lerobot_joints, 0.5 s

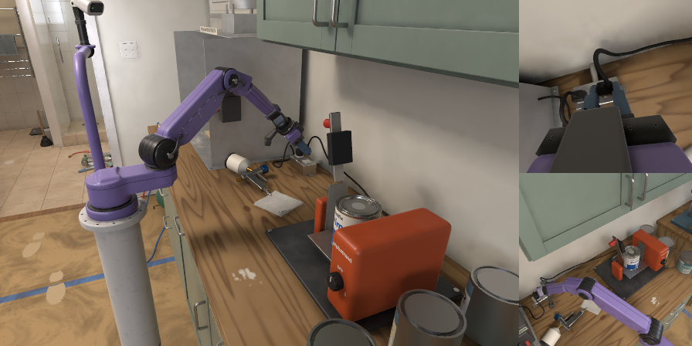R joints -4 -24 54 74 -52 23 77, 698 237 961, 66 1 -76, -7 -100 -7, 27. Camera 63 -869 1447, 34 84 -42, 93 -37 0
{"j1.pos": -4.0, "j2.pos": -24.2, "j3.pos": 54.2, "j4.pos": 73.8, "j5.pos": -52.0, "j6.pos": 22.7, "j7.pos": 77.2, "grip.pos": 29}

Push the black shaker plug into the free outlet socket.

{"j1.pos": -1.2, "j2.pos": -28.3, "j3.pos": 55.4, "j4.pos": 75.4, "j5.pos": -68.6, "j6.pos": 21.4, "j7.pos": 88.8, "grip.pos": 0}
